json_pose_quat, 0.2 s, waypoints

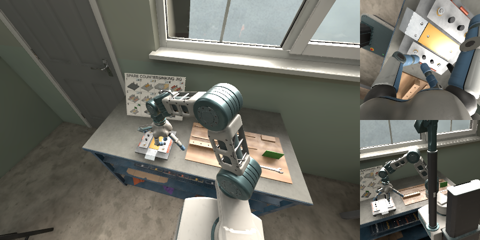R 397 370 96, -1 -1 -100, 97 -24 -1, 11, tips 0 -15 157, 124 0 138, 0 15 157, -124 0 138. Base. Camera 17 182 729, 65 16 -74, 24 -97 0
{"arm": {"position": [0.397, 0.370, 0.096], "rotation": [0.000, 0.788, 0.615, -0.008], "gripper": 0.011, "thumb": [0.000, -0.015, 0.157], "index": [0.124, 0.000, 0.138], "middle": [0.000, 0.015, 0.157], "ring": [-0.124, 0.000, 0.138]}, "base": [0.000, 0.000, 0.000]}

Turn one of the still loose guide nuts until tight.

{"arm": {"position": [0.415, 0.371, 0.098], "rotation": [-0.005, 0.569, 0.822, -0.012], "gripper": 0.012, "index": [0.123, 0.000, 0.138]}, "base": [0.000, 0.000, -0.001]}
